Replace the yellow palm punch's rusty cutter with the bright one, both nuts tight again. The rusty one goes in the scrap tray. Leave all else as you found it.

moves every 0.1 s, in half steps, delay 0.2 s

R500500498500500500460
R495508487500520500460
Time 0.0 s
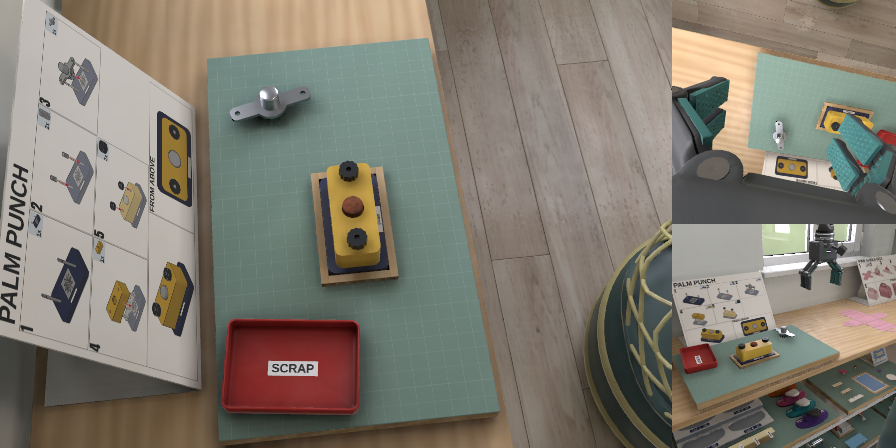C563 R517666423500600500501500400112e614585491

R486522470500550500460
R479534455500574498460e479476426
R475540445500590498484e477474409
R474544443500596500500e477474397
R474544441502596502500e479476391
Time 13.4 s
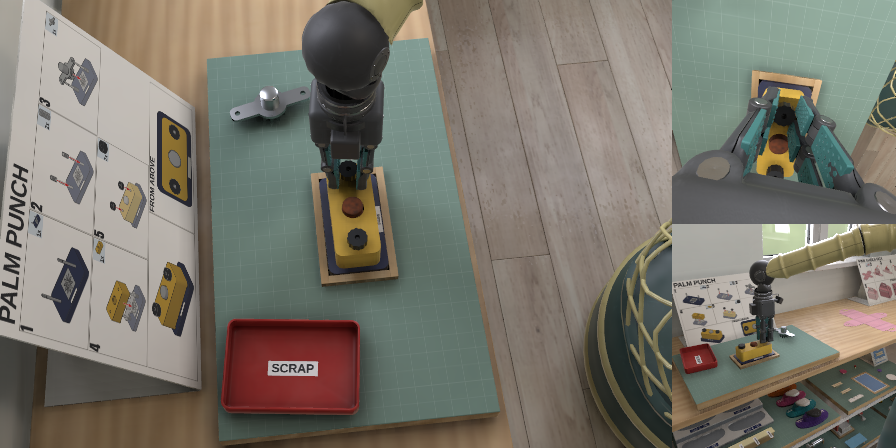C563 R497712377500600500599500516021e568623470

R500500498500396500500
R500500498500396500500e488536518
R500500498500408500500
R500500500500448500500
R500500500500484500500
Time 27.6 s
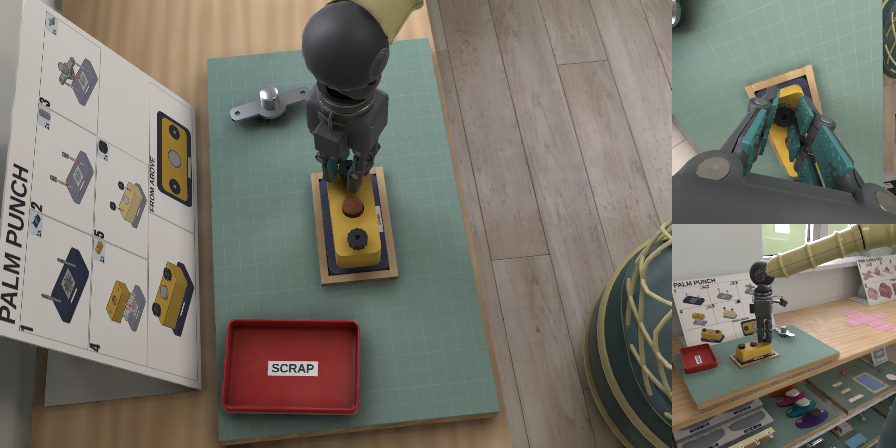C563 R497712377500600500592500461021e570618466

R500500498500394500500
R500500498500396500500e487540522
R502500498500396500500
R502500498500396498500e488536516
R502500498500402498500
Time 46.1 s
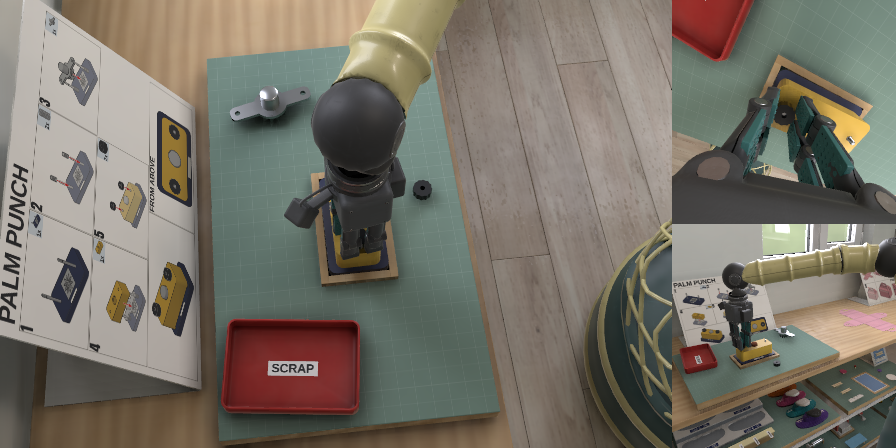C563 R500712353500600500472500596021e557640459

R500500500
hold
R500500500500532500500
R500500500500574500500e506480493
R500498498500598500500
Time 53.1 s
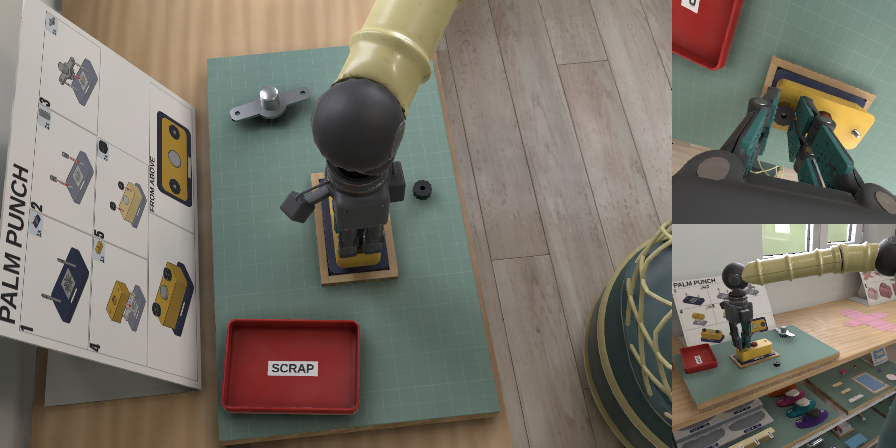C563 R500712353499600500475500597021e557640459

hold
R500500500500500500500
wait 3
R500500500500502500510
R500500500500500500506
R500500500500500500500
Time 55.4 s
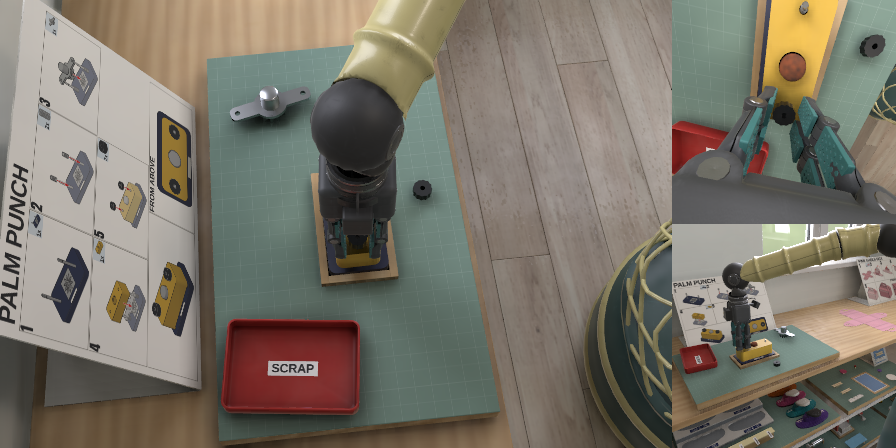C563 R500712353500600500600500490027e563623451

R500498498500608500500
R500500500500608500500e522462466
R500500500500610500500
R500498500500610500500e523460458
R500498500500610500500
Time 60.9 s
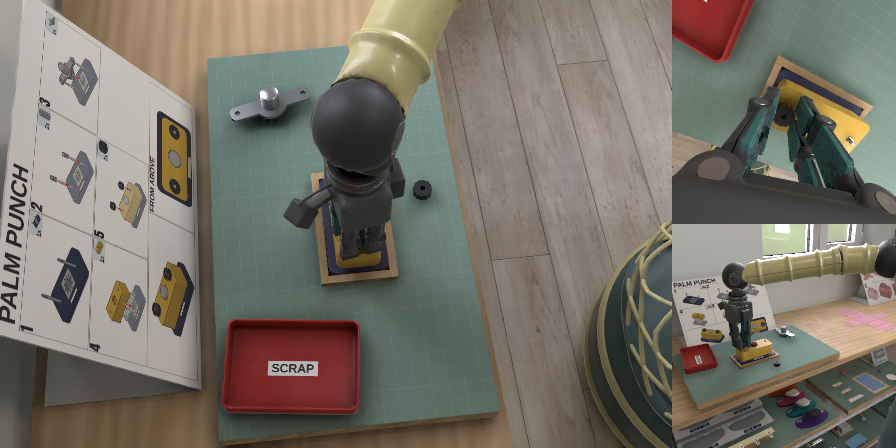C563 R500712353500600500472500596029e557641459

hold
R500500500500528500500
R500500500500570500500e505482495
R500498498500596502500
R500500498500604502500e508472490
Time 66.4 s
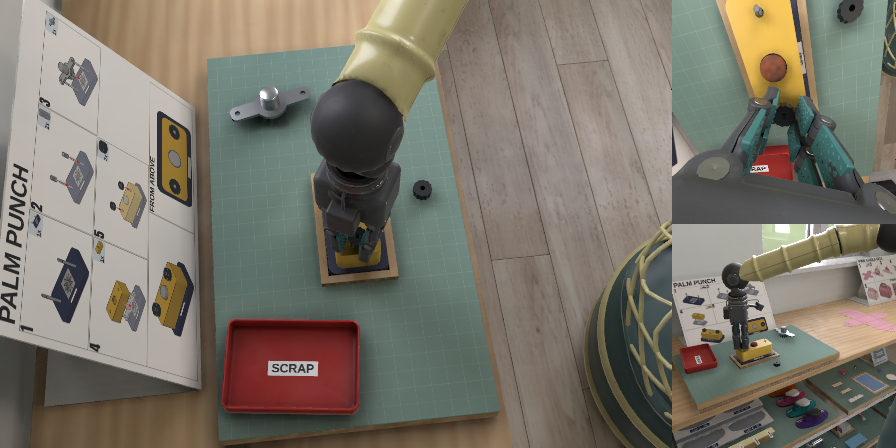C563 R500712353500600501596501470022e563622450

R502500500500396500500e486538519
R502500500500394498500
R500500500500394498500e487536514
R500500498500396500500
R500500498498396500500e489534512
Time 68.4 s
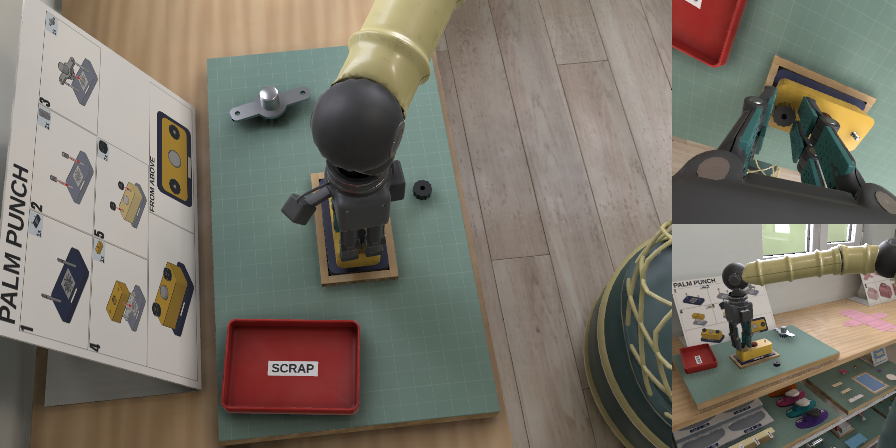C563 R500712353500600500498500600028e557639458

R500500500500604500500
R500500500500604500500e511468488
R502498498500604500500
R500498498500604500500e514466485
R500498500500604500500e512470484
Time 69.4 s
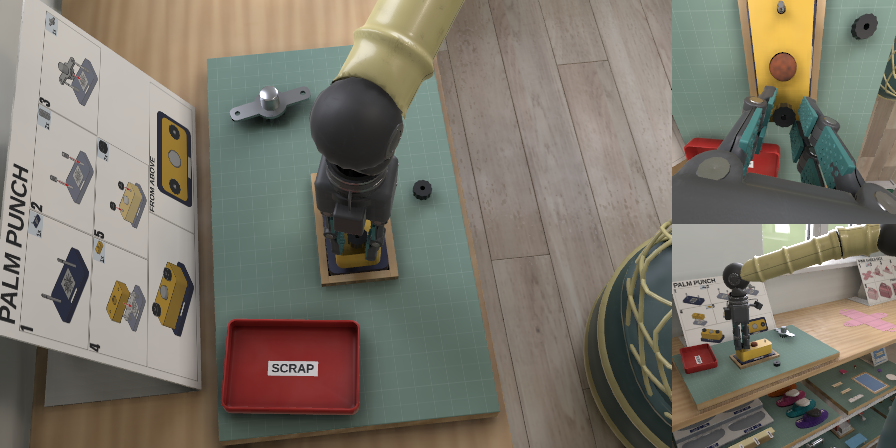C563 R500712353500600500595500470028e563622451

R500500500500610500500e521462470
R500498498500610500500
R500498498500608500500e523460462
R500498500500608500500
R502500502500610500500e526462455
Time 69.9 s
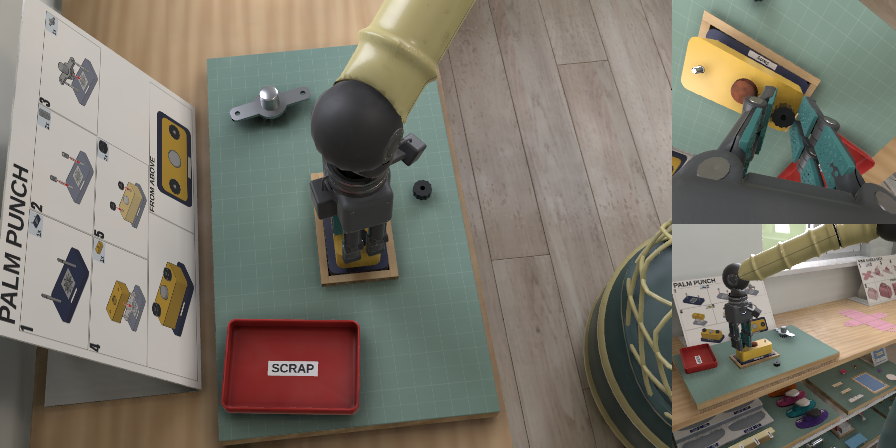C563 R500712353500600500512500401028e570609440

R502500500502610500500
R500498500500610500500e528464447
R500498498500608500500
R500500500500608500500e529470443
R500498500500610500500
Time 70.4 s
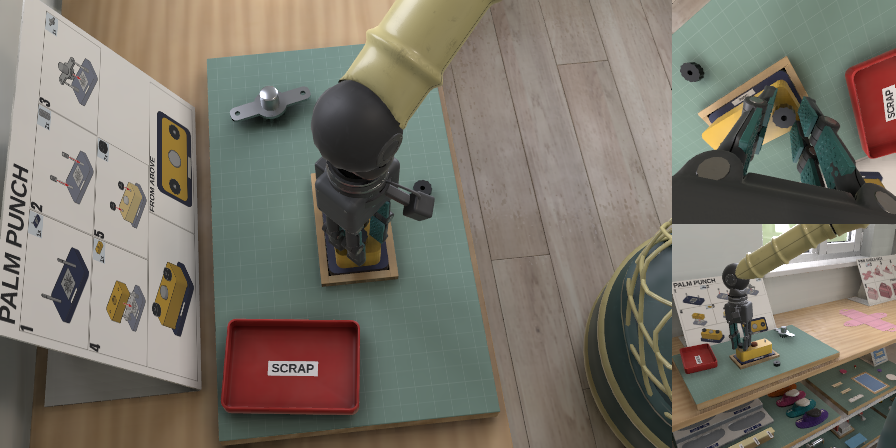C563 R500712353500600500426500433028e576601429

R500498500500610500500e532476435
R500500500502608500500
R500500500502580500500e523488450
R500498498500536500500
hold
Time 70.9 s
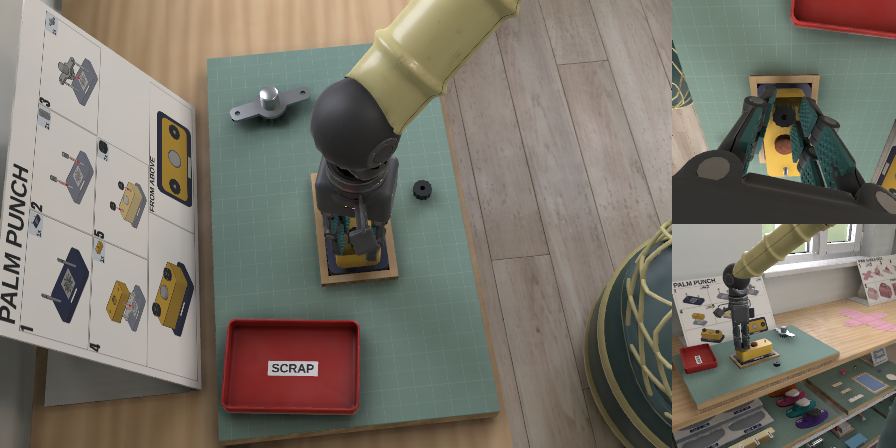C563 R500713353500600500405500530028e585593411

R500500502500498500488
R502500498
hold
hold
hold
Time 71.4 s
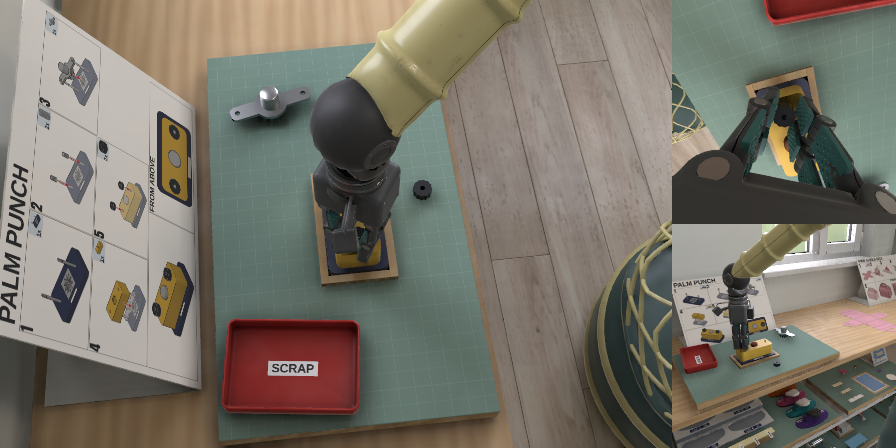C563 R500712353500600500410500544022e586593409

R502500500500472500500
R502500498500426500500
R500500500500398500500e468520565
R500500500498390500500
R500500500498390500500
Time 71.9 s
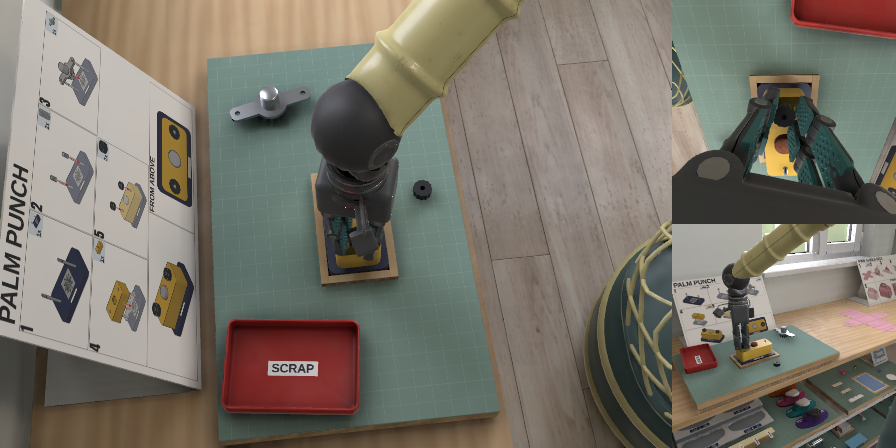C563 R500712353500600501400500510021e585594413

R502500498498390500500e465534566
R500500498498390500500
R500500498498390498500e466542560
R500500498500390498500
R500500500498390500500e470542553
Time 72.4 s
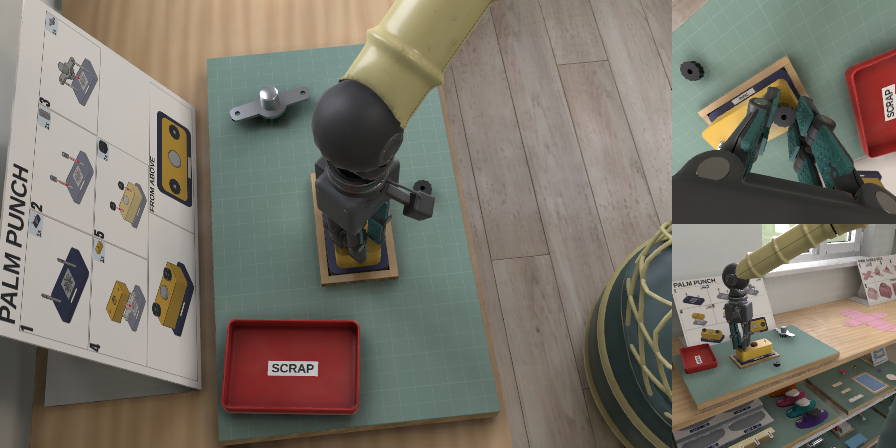C563 R500712353500600500451500413021e574604433

R500500500498390500500
R500500500500392498500e472546543
R500500500500392500500
R500500500498390500500e478544536
R502500498498390498500e478546534
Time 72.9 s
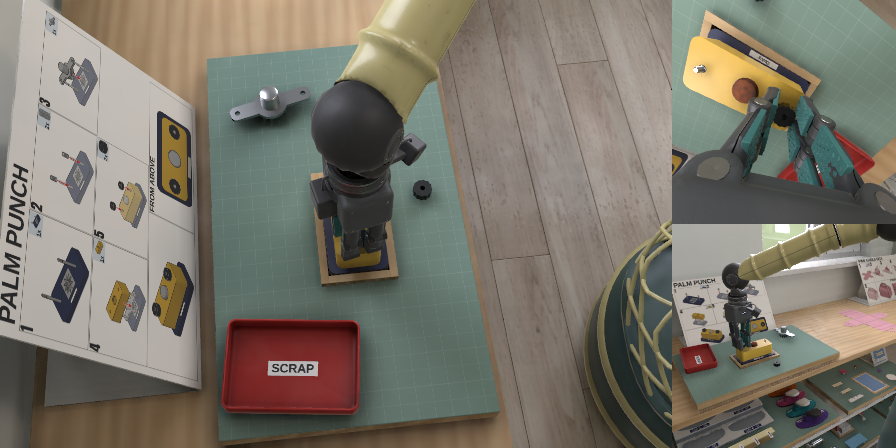C563 R500712353499600500551501414021e567615445

R502500498498390498500
R502500498498392500500e482540527
R500500498500394500500e482544527
R500500500500396498500
R500502500500396498500e486538517
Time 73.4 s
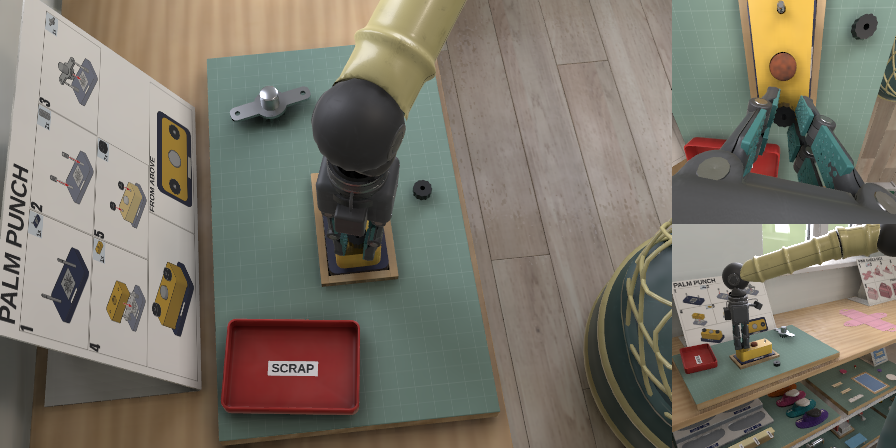C563 R500712353499600500600501490021e563623452

R502500498500396500500
R500500500500396500500e488534516
R500502500500396500500
R500502500500396500500e489532512
R502500500500396500500
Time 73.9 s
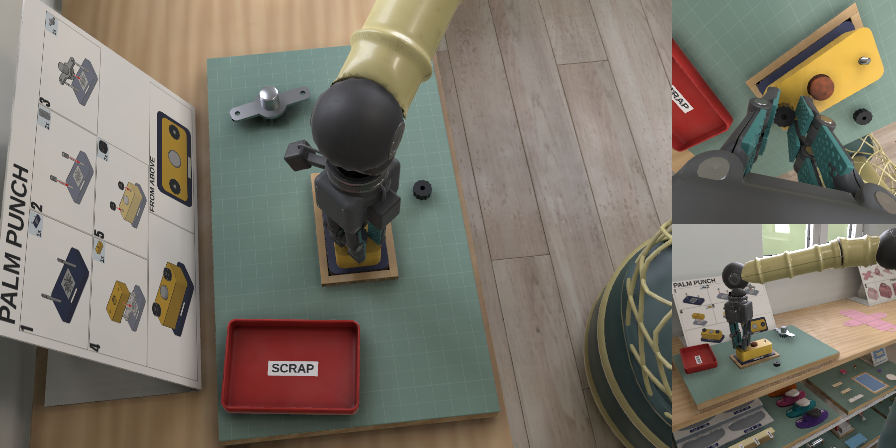C563 R500712353500600500554500584021e558635457

R500500500500396500500e491532512
R500500500500402500500
R500498498500430500500
R500496498500456500500e496512501
R500494498500466500500
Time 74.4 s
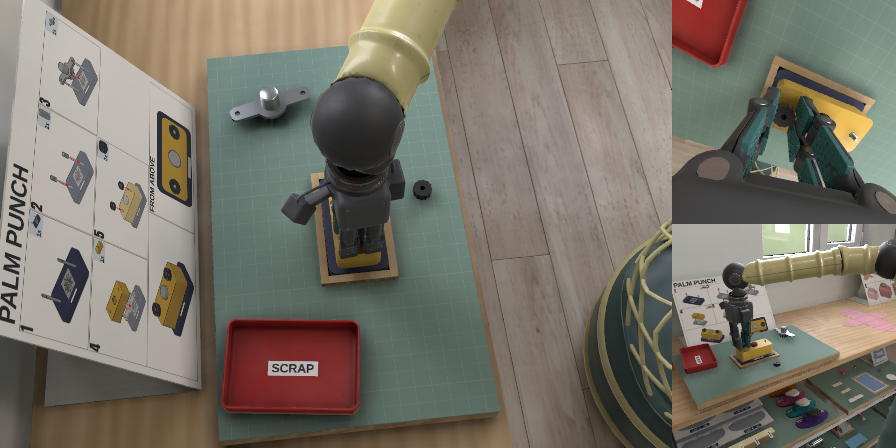C563 R500712353500600500473500596021e556641460

R500496500500472500500
R500498500500484500500
hold
hold
hold
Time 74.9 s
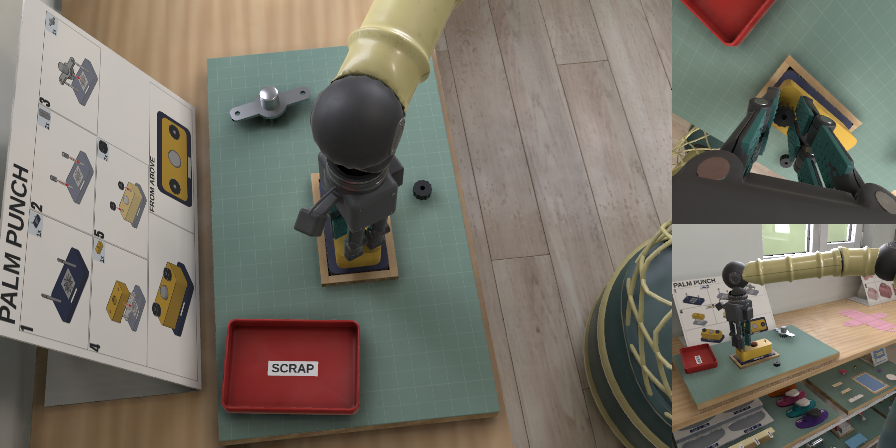C563 R500711353500600500451500587021e556643460

R502488498500490500500
R504478501500484500500
R516472503500502500500
R534476505500528500500e511482517
R559488511500554500500e516476528
R576502517500574498500e523466536
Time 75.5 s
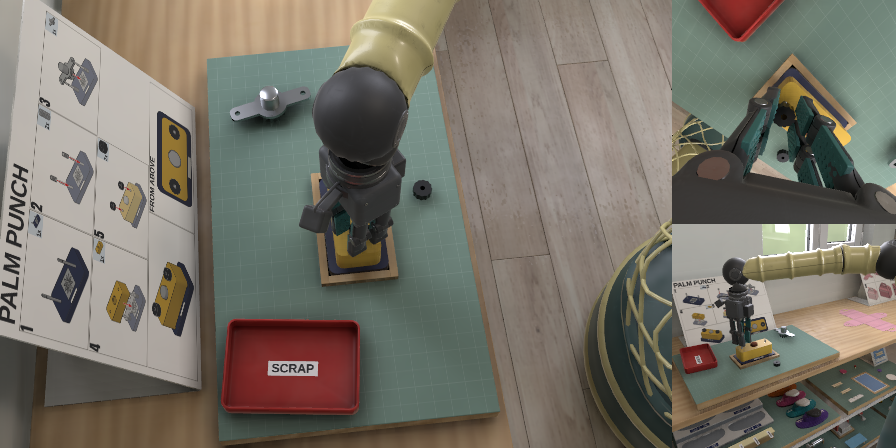C563 R501708354500600500447500585021e557641461

R580516517500584498500e521466533
R573536514500586498500e517474524
R551556509500578498500e509490514
R525570506500560498500e498508502
R508566502500540498500e493514496
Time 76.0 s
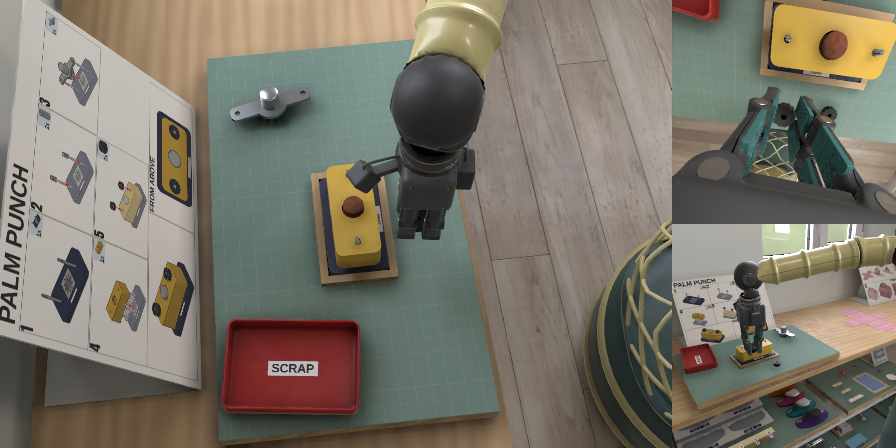C563 R520710357499600500512500599021e562633469

R502546498500522500500e493512496
R500526498500510502500
R500520500
R500516500
R500506500
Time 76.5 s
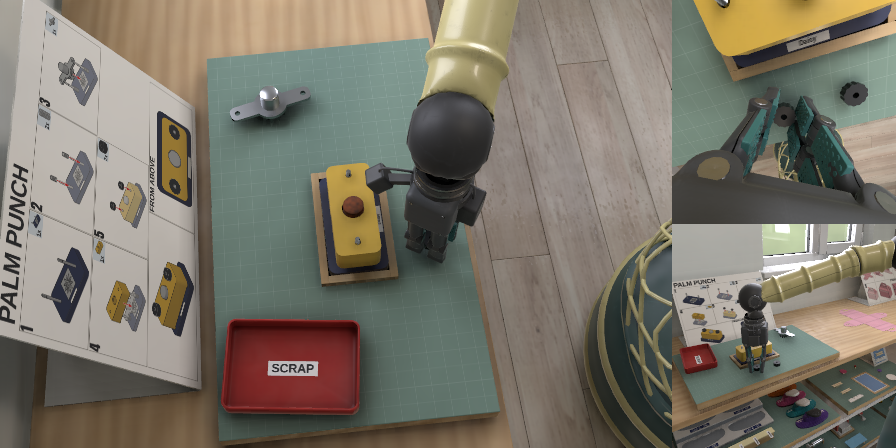C563 R523724358500600500545500589021e561635468

hold
hold
R500502500500500500514
hold
hold
R500498498
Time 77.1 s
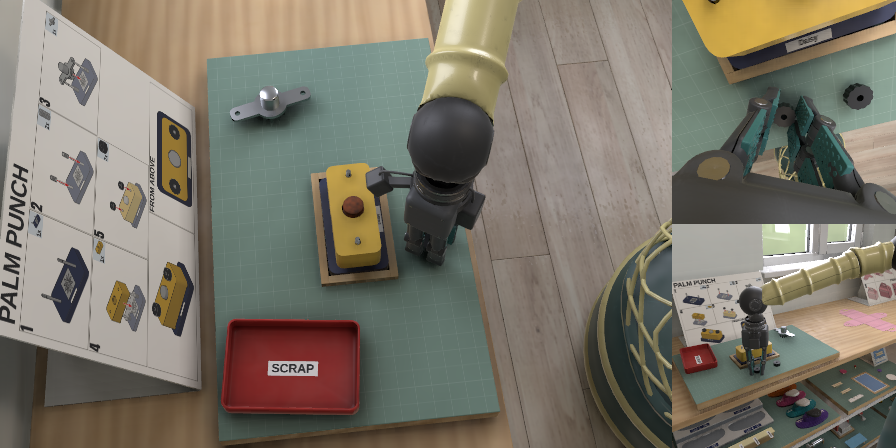C563 R523726358500600500545500589023e561636468

R500486498
R500464500
R500438500e513478507
R498420502e515472507
R485422505500514498540e516468503
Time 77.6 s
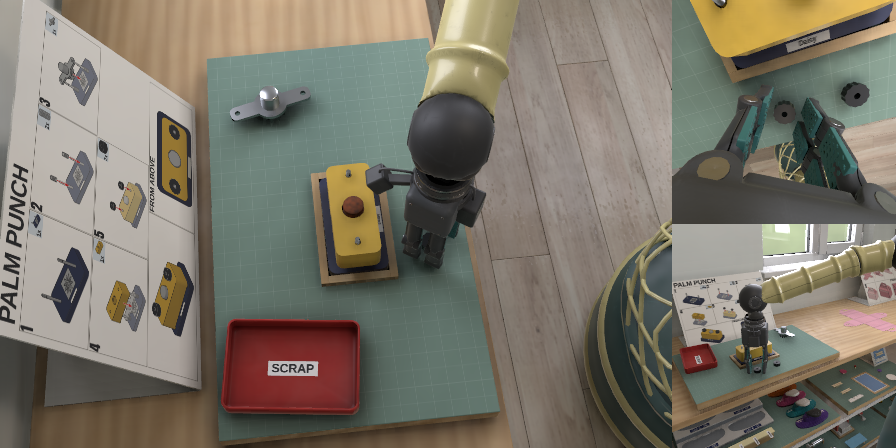C563 R523723358500600500545500589035e561634468

R465438509500538498540e515468497
R446462515500562500540e510474490
R430484520500580500531e505482487
R424494522500588500500e500488482
R425500523502588500500e499490477
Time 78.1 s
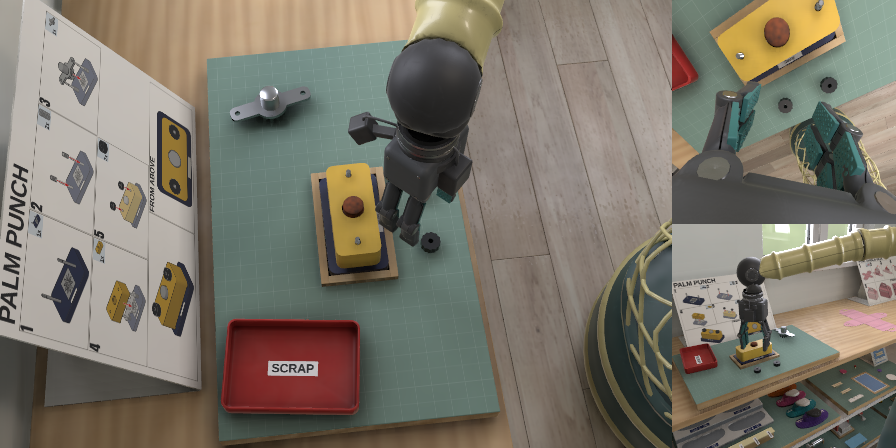C563 R516706360500600500568500574074e565626468

R438506519502570502500e498494481
R463514510500544502500
R482516506500522502500
R493508503
hold
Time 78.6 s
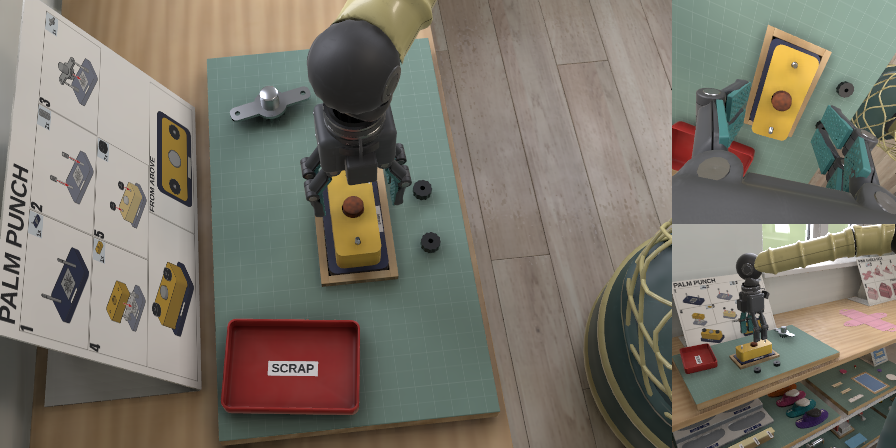C563 R498707365500600500599500512080e565625463

hold
hold
R502518498500498500492
R505536497
R504544499500498498500
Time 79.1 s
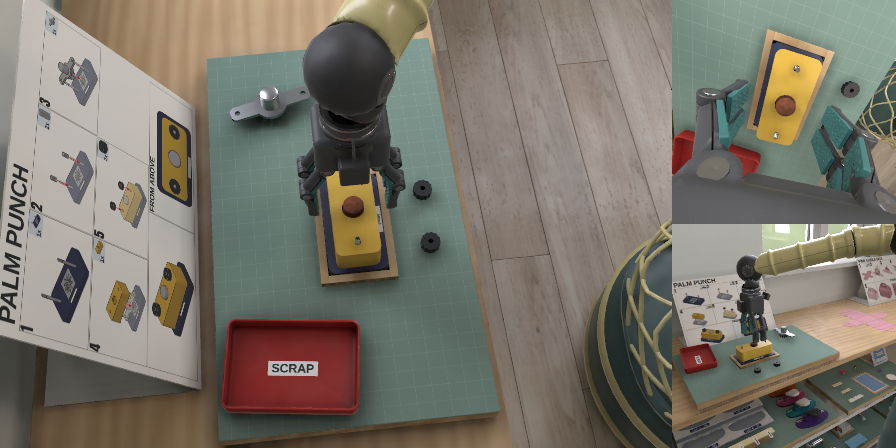C563 R498708365500600500599501511080e564625463

R502538500e490520500
R500534500e491520502
R500530500e494514501
R502520498e496508499
hold
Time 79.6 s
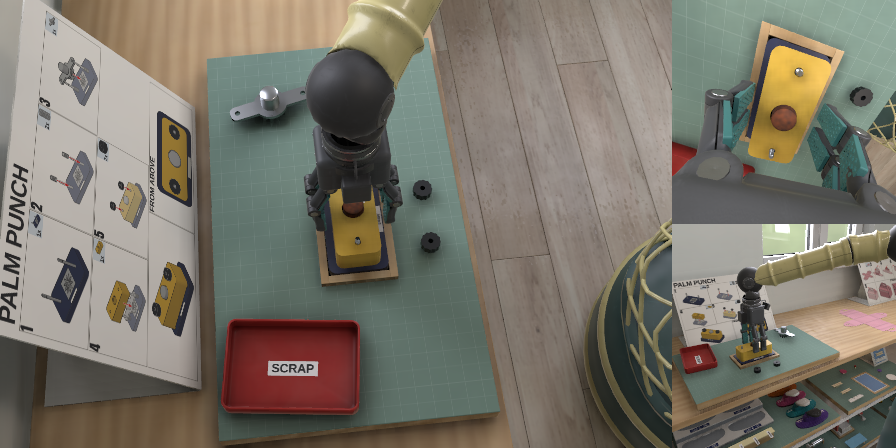C563 R498717365500600500599500512072e562629463

hold
hold
R500500500500500500477
hold
hold
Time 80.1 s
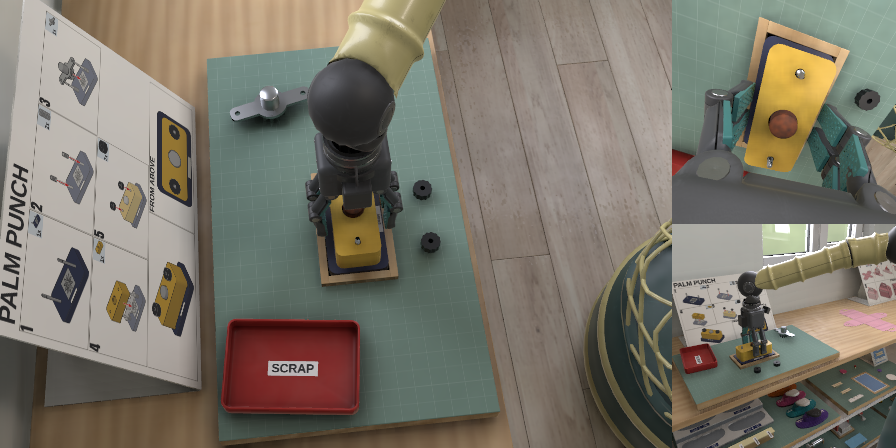C563 R499720365500600500599500512072e562630463

hold
R500498500
R500488500
R500476500
R500470500
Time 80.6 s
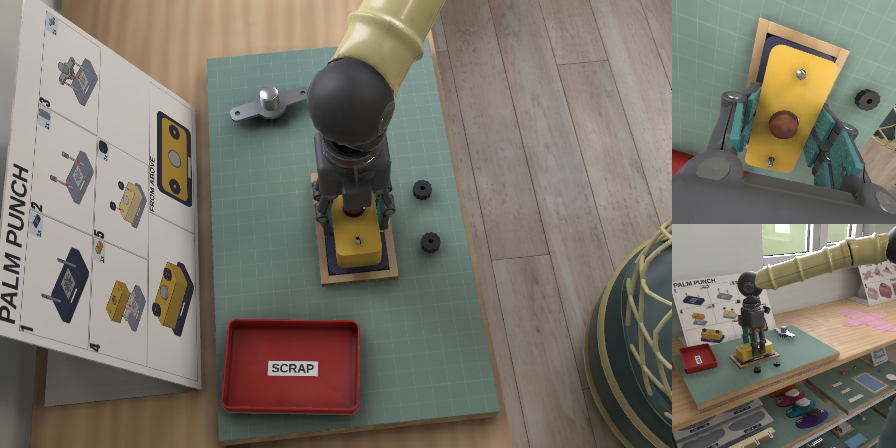C563 R498720365501600500599499512055e562630463

R500468500
R500460500e508486502
R496448499e508484502
R482448496e504488493
R462458496e496496479
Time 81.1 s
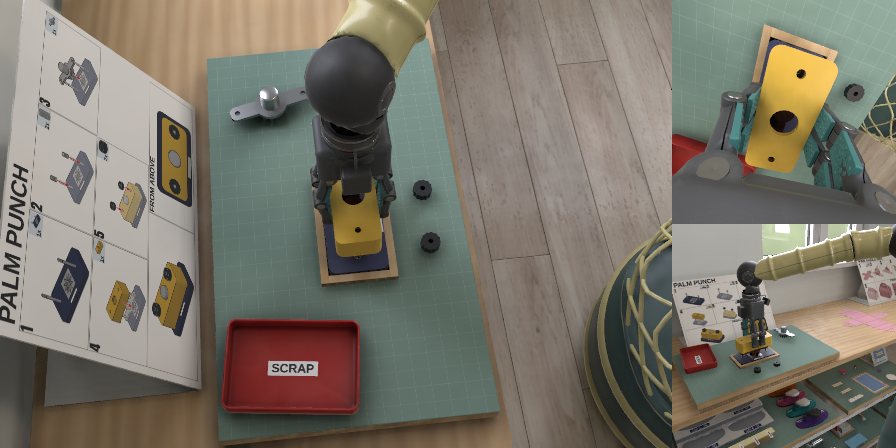C563 R498710365500600500599500512055e564627463

R432478493e484514462
R410496491e473530447
R404518489e468544440
R414538489e471548445
R448564495e477546466
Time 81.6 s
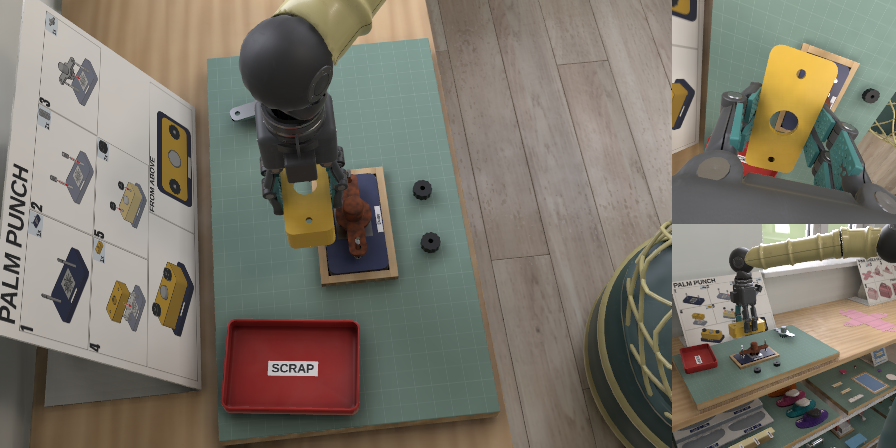C563 R482703364502600500599498512055e561628456

R480580498e483540492
R498568500e489530502
R500544500e493518503
R502528500e495514503
R502518500
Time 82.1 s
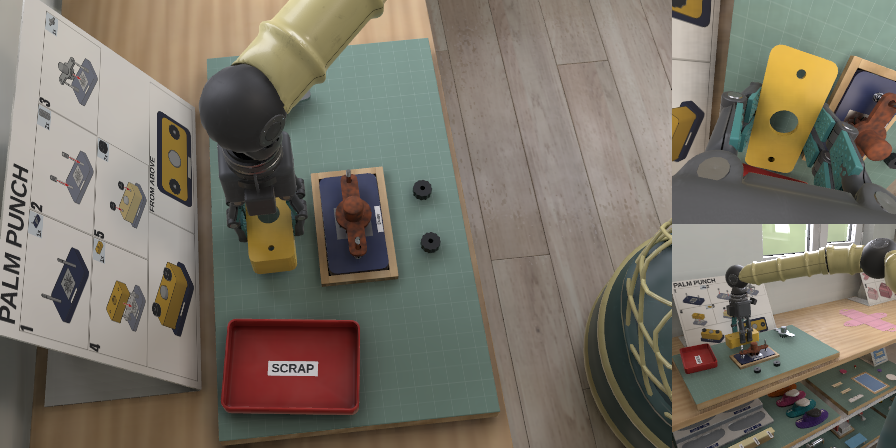C563 R472721363501600500599499512055e555641448

R500510498
R500502498
hold
hold
R500500500500500500515
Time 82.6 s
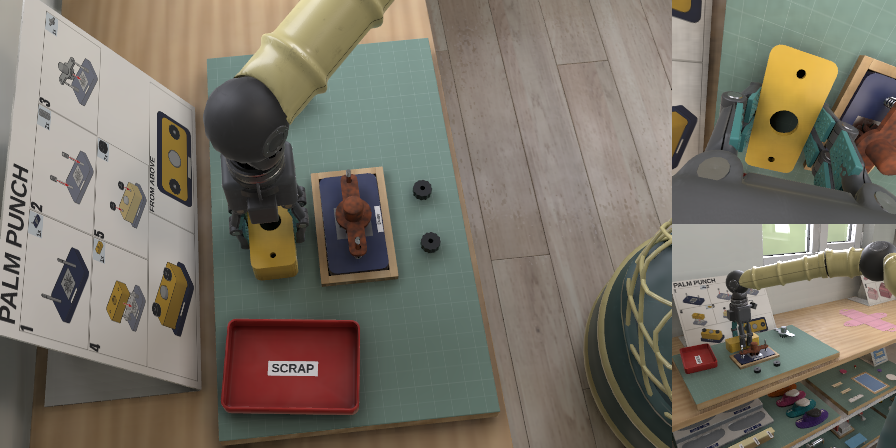C563 R472723363500600500599500512055e554642448

hold
hold
hold
R500496500
R500474500
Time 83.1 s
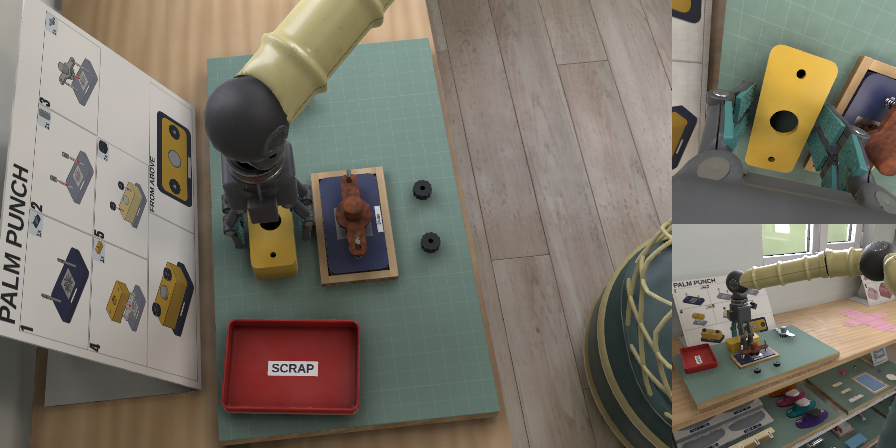C563 R472723363500600500599500512070e554642448

R502448500
R510424500e513464505
R524418501500500500479e517458514
R554440506e523454534
R582470508e528454551
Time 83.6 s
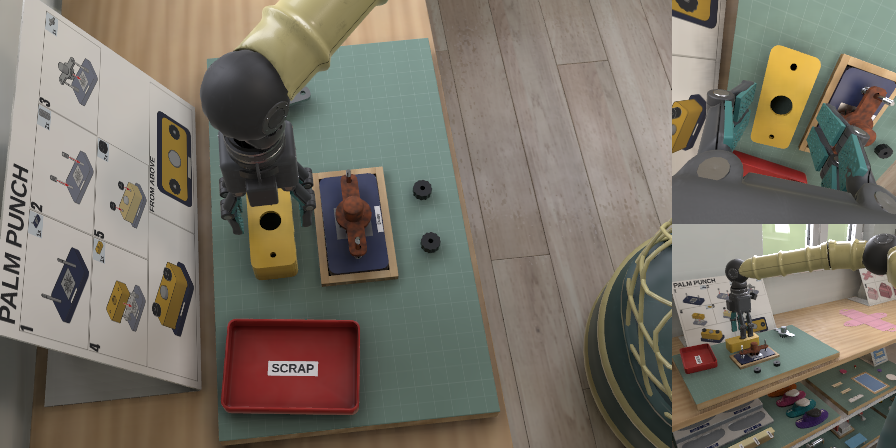C563 R474711363500600500599500512070e556637448

R592488510e529460555
R588498509e526468549
R566510506e517484534
R538518504e506496520
R516516501500500498500e500502508
